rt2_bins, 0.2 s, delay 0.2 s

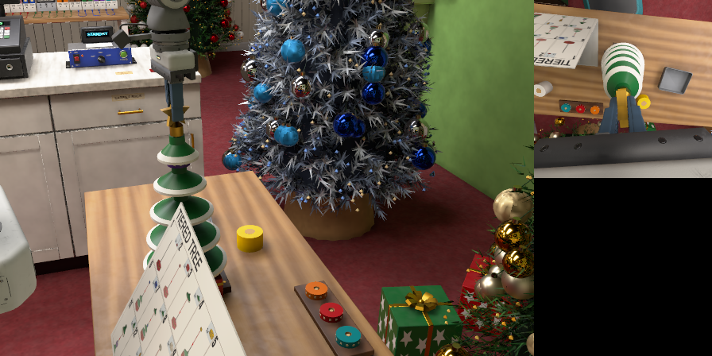R 472 14 1113, 0 0 -100, 7 100 0, 12. Camera 83 -911 1429, 49 77 -41, 84 -54 0

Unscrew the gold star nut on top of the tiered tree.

0 128 128 128 128 128 212 255
